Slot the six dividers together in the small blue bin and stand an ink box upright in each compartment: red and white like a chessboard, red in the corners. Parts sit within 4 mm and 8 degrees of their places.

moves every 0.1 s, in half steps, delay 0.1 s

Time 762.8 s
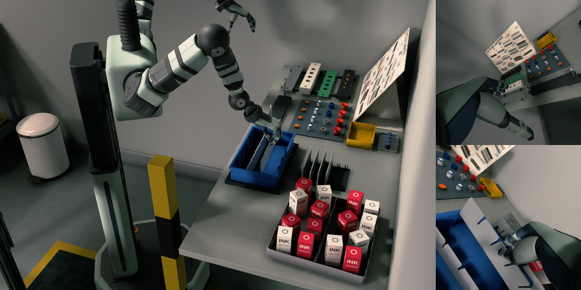C535 R538740588509599507598493483000t512533604i517545605m504544604r489540602e490634560 L516682693500600500401500485081t513510603i518411604m503411605r489410602e429622716

R499508503494500502500
R499510503494500502500
R499508503496500501500
hold
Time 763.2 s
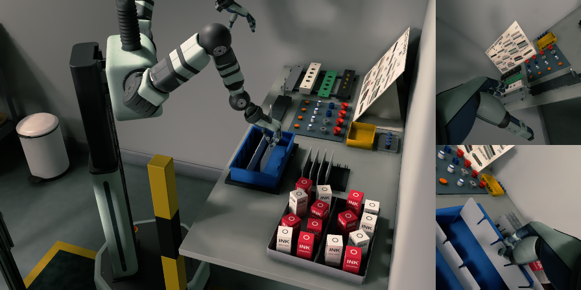C535 R538742588507600504598493483000t513533604i517545605m504544604r489540602e491636564 L516682693500600500401500485081t513510603i518411604m503411605r489410602e429622716

hold
hold
R497518499
R500538500498500501500t502516494m499500500
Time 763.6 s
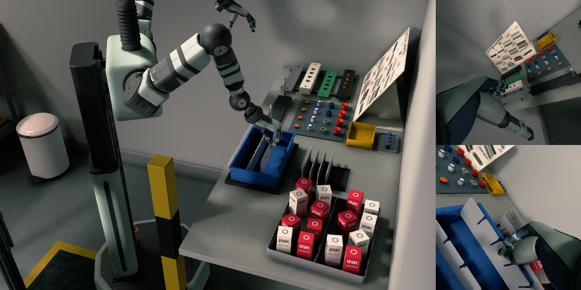C535 R538743588507600503598493483000t513533604i517545605m504544604r489540602e492636565 L516682693500600500401500485081t513510603i518411604m503411605r489410602e429622716

R500546500
R498542501
R498532501e519532500
R497520499e513524496
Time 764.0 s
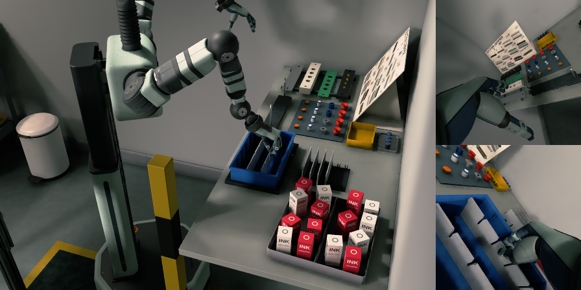C535 R538752589506600502598494483000t513533604i517545605m503544604r489540602e497643568 L516682693499600500401499485081t513510603i518411604m503411605r489410602e429622716

R497510499e508512498
Ri500489496m501498499e503504503
R497502499
hold
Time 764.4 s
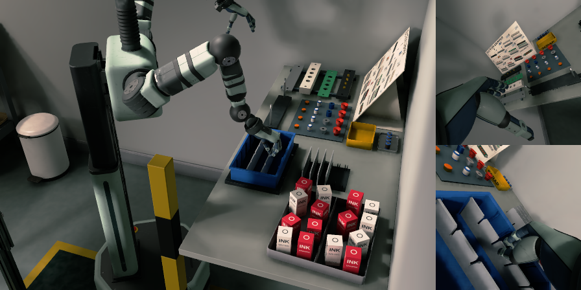C535 R538754589507600502598493483000t513534604i517545606m503544604r489540602e498645568 L515682693500600500401500485081t513510603i518411604m503411605r489410602e428623716

R499500498
hold
hold
hold
R497498499
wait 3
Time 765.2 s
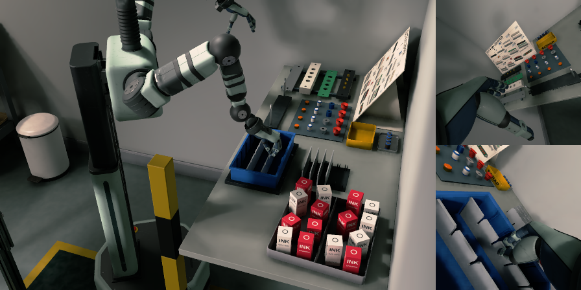C535 R538754589507600502598494483000t513533604i517545606m504544604r489540602e498645567 L516682693500600500401500485081t513510603i518411604m503411605r489410602e429623716

Rt500515494r500497499
Rt500507497i500495498m500499499r500499499
Rt500499500i500501500m500501500r501500500
Rr500501500
Rr500501500
Rt500499500i500501500m500501500r500501500
Ri500502500m500502500r500502500
Rt500496499i500504499m500504500r500504500
hold
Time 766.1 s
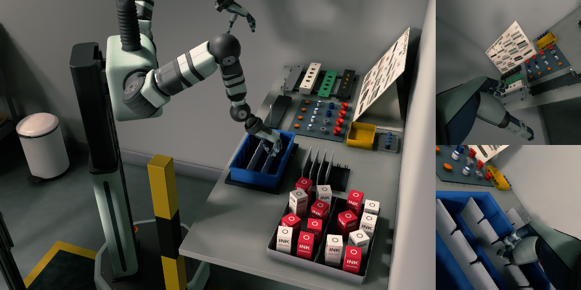C535 R538754589507600502598494483003t513531605i517547606m504545604r489542602e498645567 L516682693500600500401500485081t513510603i518411604m503411605r489410602e429623716

Rt500498500i500504500r500505500
Rm500502501r500507500
Ri500501500m500502501
Rt499500500
